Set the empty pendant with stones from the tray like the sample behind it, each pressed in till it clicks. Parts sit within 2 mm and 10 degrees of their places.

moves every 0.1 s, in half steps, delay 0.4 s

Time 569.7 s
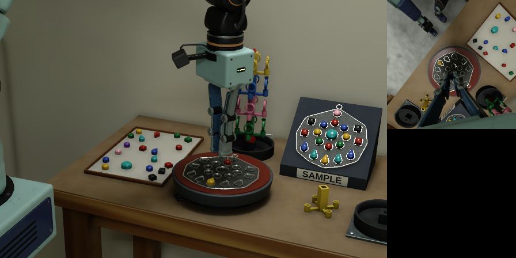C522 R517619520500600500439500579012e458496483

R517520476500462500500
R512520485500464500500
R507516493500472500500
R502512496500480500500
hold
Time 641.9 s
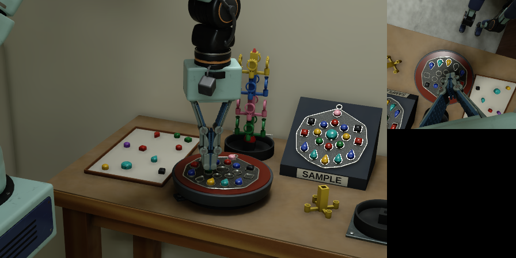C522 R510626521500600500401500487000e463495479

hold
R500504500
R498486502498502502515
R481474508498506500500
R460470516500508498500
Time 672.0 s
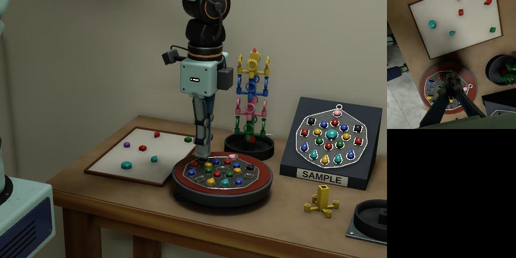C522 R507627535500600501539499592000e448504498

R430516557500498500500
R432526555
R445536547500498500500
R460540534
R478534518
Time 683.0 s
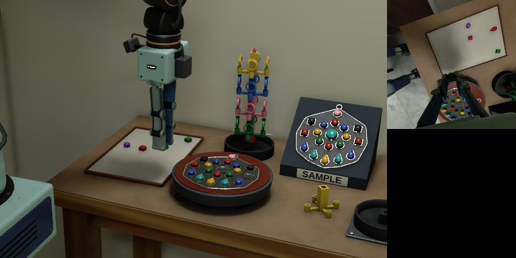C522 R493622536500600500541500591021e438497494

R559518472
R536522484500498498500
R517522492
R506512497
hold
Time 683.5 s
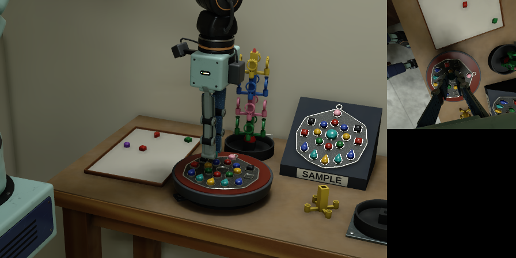C522 R513622526500600500539500592021e449500494

R500500500
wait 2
R500504500
R500510500
R500510502
R500506500500500500510
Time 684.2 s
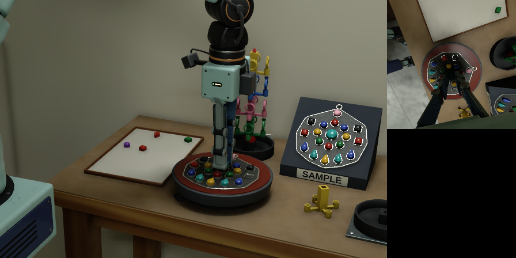C522 R517626525500600500539500592021e454503494

R500502500
hold
R500492500
R500486500500500502469
R500488500
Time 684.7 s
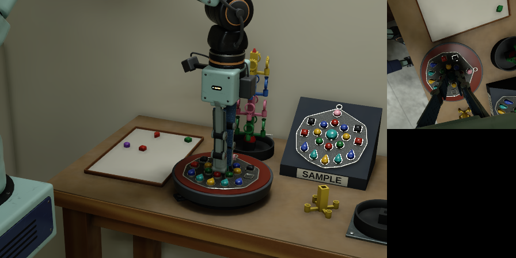C522 R517628525500600500539499592026e454503495

hold
hold
hold
hold
R500502500
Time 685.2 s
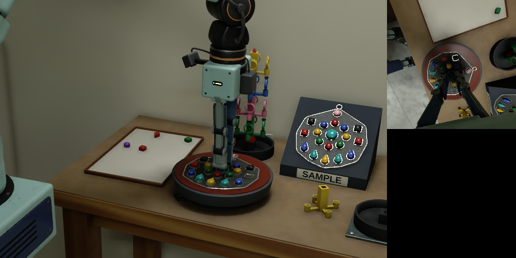C522 R517626525499600500539500592008e454503494

R500516500
R500530500
R500526500
R500524500498500500500
hold
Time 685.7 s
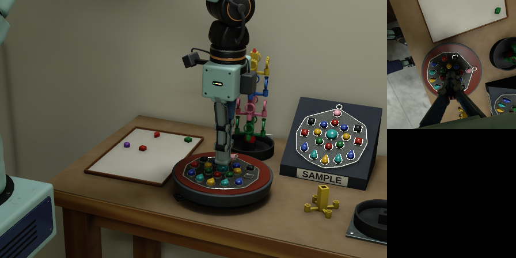C522 R517627525499600500539500592000e454503495

hold
R500504500
R498486502500500500513
R486472515500502500500
R468468533
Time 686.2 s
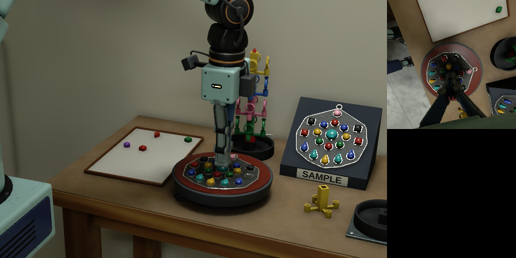C522 R517627525500600500539500592000e454504495

R450482555500504500500e456500518
R436494572500506500500e451508525
R425502579498508500500
R428508577498508500500
R428512577500506500500
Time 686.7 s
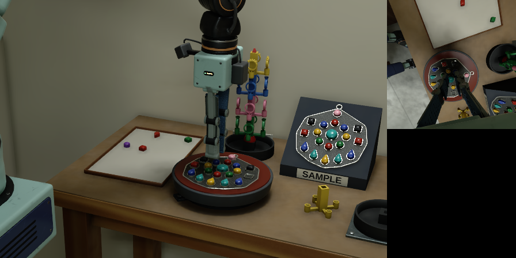C522 R512622530500600500540500592019e451501494

R430516575502506500500
R432524575502506500500
R432530575500506500500
R441534562500506500500
R455536548502506500500
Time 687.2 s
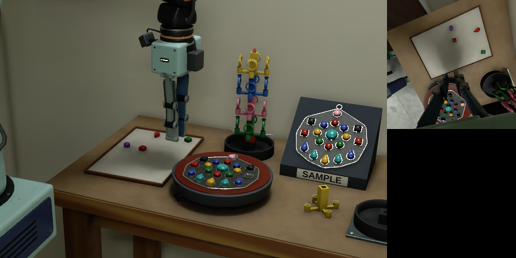C522 R490624553500600500546500589019e436506503

R475532528502506500500
R489526513
R495516506
hold
hold
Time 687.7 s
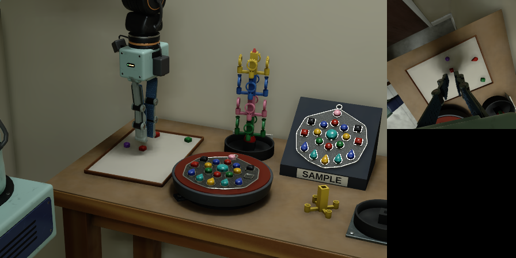C522 R476633568500600499552500586019e429516511

hold
R500510500
R500520500
R500518500
R500508500
hold
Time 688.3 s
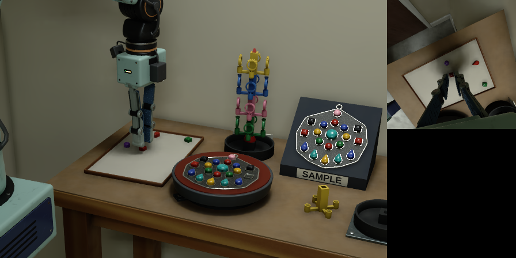C522 R476635569500600500552500586019e429517512

R500502500500500500490
hold
hold
hold
hold
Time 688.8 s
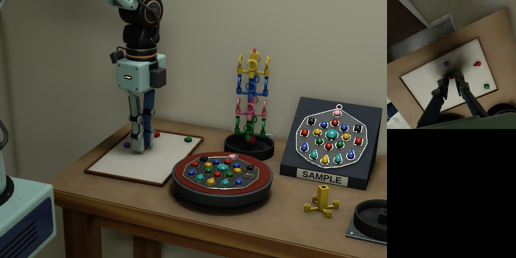C522 R476638569500600500552500586019e430519513

R500500500500500500496
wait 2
R500490500
R502480496
R514470485
R529462473500498500500
R551456453500496502500
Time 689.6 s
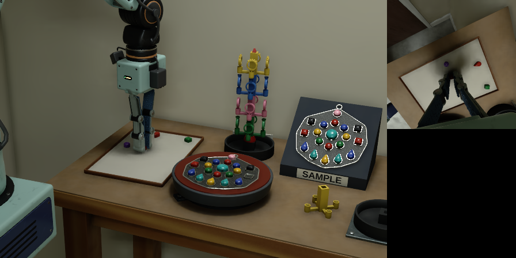C522 R476638569500600500552500586012e430519513

R567458437500494502500
R576462428500494500500
R576468426498494500500
R576472424498494500500
R576478426498494500500
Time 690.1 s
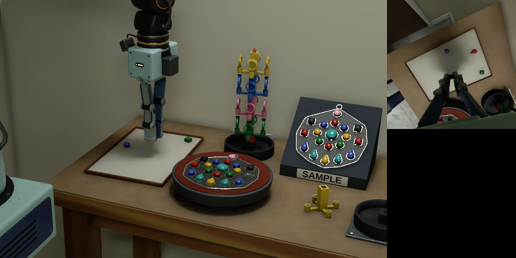C522 R484628561500600500550500587012e432512508

R578482426500494500500e539488478
R580488424500494500500e542492478
R580494424500494500500
R580502426498494500500
R567518437498496500500
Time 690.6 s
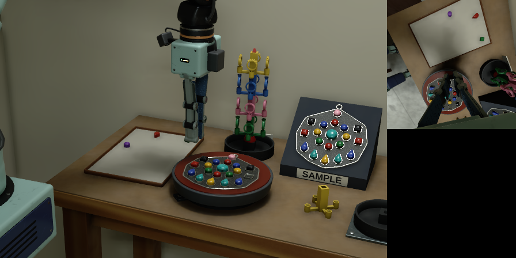C522 R508620538500600500544500590012e446503498

R549530453500496498500
R529532471500496498500
R511526487
R504514498
hold
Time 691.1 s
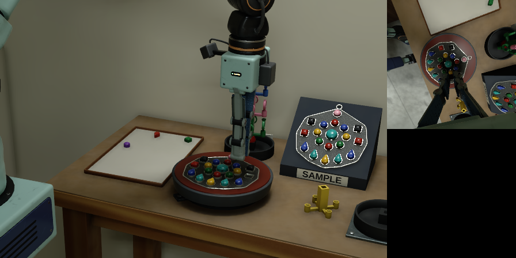C522 R526622521499600500540500592012e457503493

R500500500
hold
hold
R500506500
R500512500
R500512500
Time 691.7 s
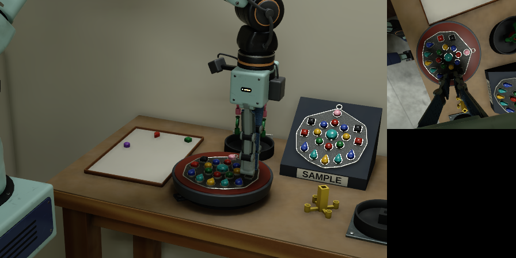C522 R529626518500600500539500592012e461506494

R498508500500500500510
R500502500500500500507
R500502500
hold
R500498500
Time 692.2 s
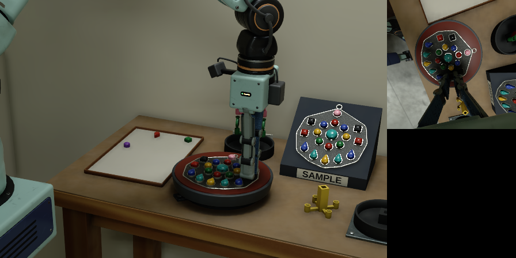C522 R528628518500600500539500592013e462507494

R500490500
R500482500
hold
R500496500
R500500500500500500481
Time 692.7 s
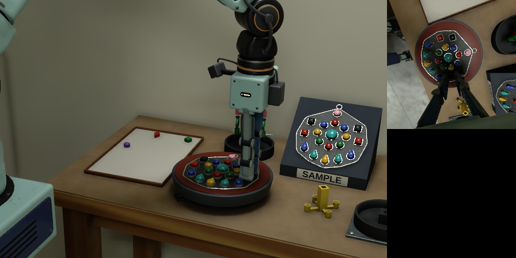C522 R528628518500600500539500592020e462507494

hold
hold
hold
R500502500
R500516500
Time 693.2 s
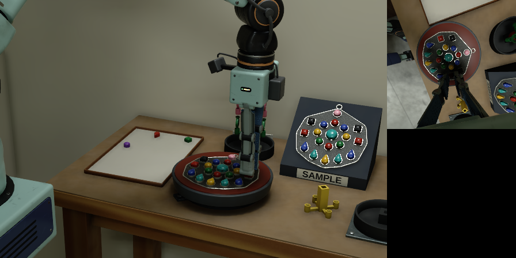C522 R528626518500600500539500592006e461506493

R500530500
R500526498
hold
hold
R500504500
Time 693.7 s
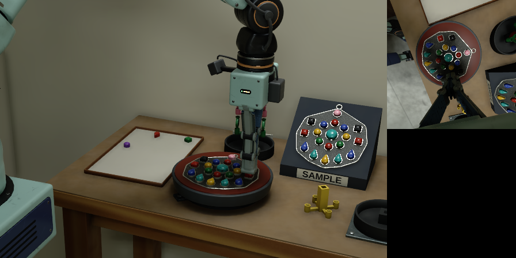C522 R528627518500600500539500592000e462506494

R500484498498498502540
R498460496500488500540
R497440494500478500540
R493436485500472500540
R493436475500468500540
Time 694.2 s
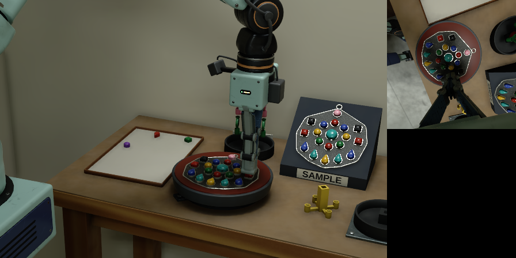C522 R529627518500600500539500592000e462506494

R488440461500464500528
R481446448500464502500
R476454437500464502500
R475464429500466500500
R475474427500470500500
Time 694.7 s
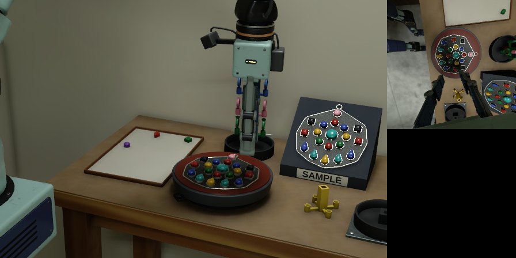C522 R526609512500600500512500599059e456495483

R477484435498476502500
R486492460498486502500
hold
R500502500
hold
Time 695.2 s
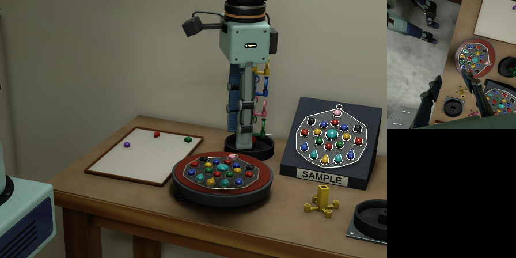C522 R520600494500600501482499598060e450484467

hold
hold
hold
hold
hold
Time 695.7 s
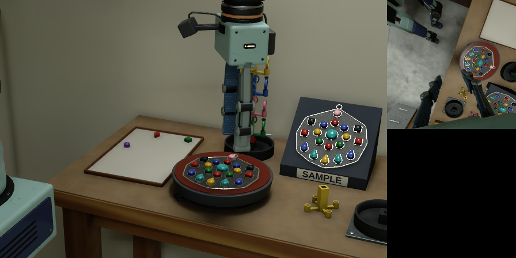C522 R519600492500600500480500598060e450483467

hold
hold
hold
hold
hold
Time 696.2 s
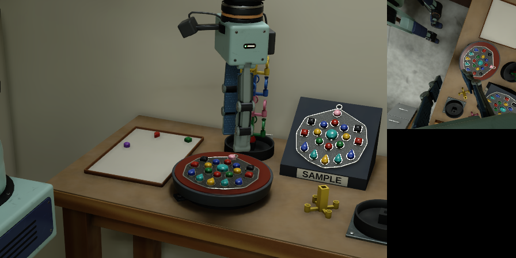C522 R519600492500600500480500598060e450483467

hold
hold
hold
hold
hold
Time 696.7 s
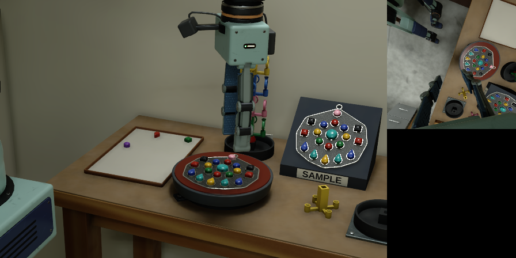C522 R519600492500600500480500598060e450483467

done
